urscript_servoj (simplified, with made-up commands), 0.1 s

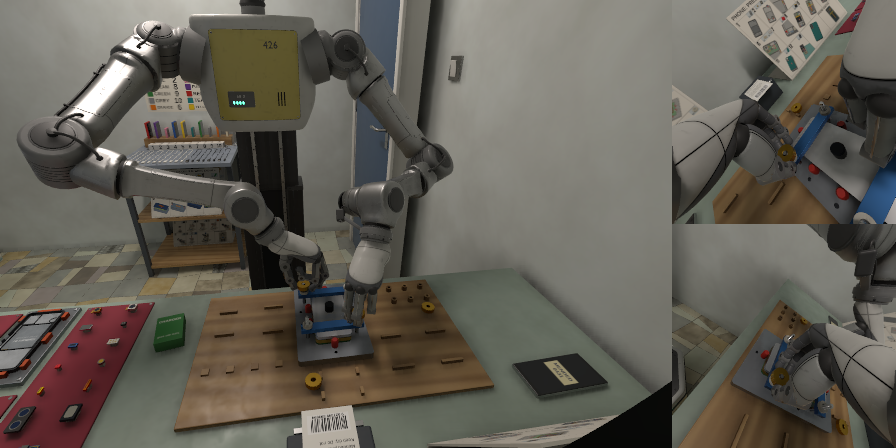R joints 59 30 -92 108 48 -38 13, 467 85 81, 1 -1 -100, 5 100 -1, 24, tips 15 29 134, 26 69 136, 6 70 135, -11 44 71. L joints 19 41 -45 112 23 -60 33, 576 187 81, 0 -1 -100, -91 42 0, 25, tips 15 -29 134, 26 -70 135, 7 -69 136, -11 -44 71. Torso joints 841. Base. Camera 1088 63 544, -88 14 -45, 15 99 1
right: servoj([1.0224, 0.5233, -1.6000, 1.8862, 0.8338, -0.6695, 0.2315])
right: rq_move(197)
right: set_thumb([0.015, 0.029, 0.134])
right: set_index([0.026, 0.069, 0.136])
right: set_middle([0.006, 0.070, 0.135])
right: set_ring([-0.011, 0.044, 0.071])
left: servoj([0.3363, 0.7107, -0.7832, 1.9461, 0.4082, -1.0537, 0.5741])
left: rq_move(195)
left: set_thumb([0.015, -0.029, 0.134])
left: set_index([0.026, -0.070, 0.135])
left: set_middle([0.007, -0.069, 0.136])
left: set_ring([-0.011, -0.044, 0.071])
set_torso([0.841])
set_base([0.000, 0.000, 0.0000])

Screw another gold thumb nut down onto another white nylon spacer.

right: servoj([0.7934, 0.4802, -1.4463, 1.9358, 0.4393, -0.9444, 0.6540])
right: rq_move(240)
right: set_thumb([0.016, 0.043, 0.131])
right: set_index([0.024, 0.059, 0.133])
right: set_middle([0.006, 0.064, 0.133])
right: set_ring([-0.011, 0.043, 0.068])
left: servoj([0.4835, 0.8586, -0.9115, 1.9063, 0.8104, -0.8516, 0.1439])
left: rq_move(237)
left: set_thumb([0.016, -0.041, 0.131])
left: set_index([0.025, -0.064, 0.134])
left: set_middle([0.007, -0.064, 0.134])
left: set_ring([-0.011, -0.044, 0.069])
set_base([0.000, 0.000, -0.0001])
